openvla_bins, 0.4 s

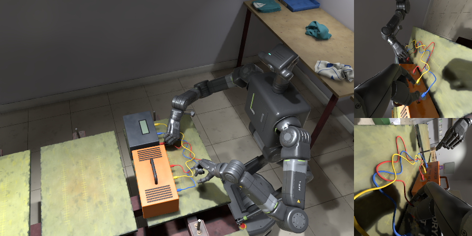R -58 129 1571, -58 66 47, 27 71 -65, 0, tips 16 38 124, 16 56 124, 7 44 66, -10 42 58, -22 41 53. L 93 266 1336, -59 65 48, 25 71 -66, 11, tips 15 -29 124, 15 -65 125, 7 -44 74, -10 -40 66, -21 -39 59. Base. Camera 1286, 1 -68 -73

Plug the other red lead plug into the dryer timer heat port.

120 125 124 128 128 128 1 128 131 127 128 125 128 128 128 128 128 129 127 128 129 128 129 128 128 128 128 128 29 128 128 128 128 128 128 128 128 128 128 128 128 128 128 128 128 128 128
